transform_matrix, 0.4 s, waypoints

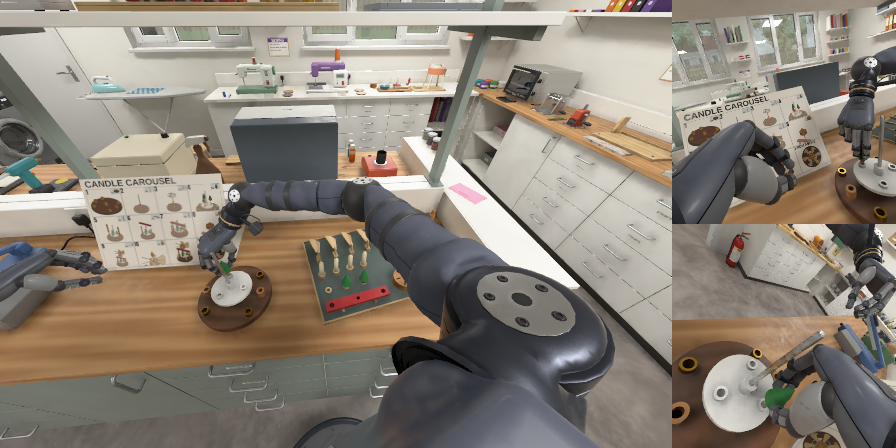R 617 -72 108, 4 7 -100, 3 100 7, 16, tips 14 28 124, 24 59 126, 6 59 125, -10 43 56, -22 42 51. L 685 153 212, -9 -62 -78, -69 60 -40, 5, tips 15 -37 125, 21 -57 126, 4 -57 126, -12 -57 122, -28 -60 109. Base. Head -41 43. Camera 112 -55 639, 55 -48 -68, -66 -75 0
right matrix: -0.999 0.026 0.037 0.617 0.029 0.997 0.069 -0.072 -0.035 0.070 -0.997 0.108; gripper: 0.016; thumb: 0.014 0.028 0.124; index: 0.024 0.059 0.126; middle: 0.006 0.059 0.125; ring: -0.010 0.043 0.056; little: -0.022 0.042 0.051
left matrix: -0.720 -0.688 -0.092 0.685 -0.496 0.604 -0.624 0.153 0.485 -0.403 -0.776 0.212; gripper: 0.005; thumb: 0.015 -0.037 0.125; index: 0.021 -0.057 0.126; middle: 0.004 -0.057 0.126; ring: -0.012 -0.057 0.122; little: -0.028 -0.060 0.109
base: 0.000 0.000 0.000
head: -0.723 0.750

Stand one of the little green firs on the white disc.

right matrix: -0.999 0.026 0.037 0.617 0.028 0.997 0.070 -0.073 -0.035 0.071 -0.997 0.098; gripper: 0.001; thumb: 0.016 0.037 0.122; index: 0.023 0.054 0.124; middle: 0.006 0.055 0.123
left matrix: -0.720 -0.688 -0.092 0.685 -0.497 0.604 -0.623 0.152 0.484 -0.403 -0.776 0.212; thumb: 0.015 -0.036 0.125; little: -0.028 -0.059 0.109
head: -0.721 0.751
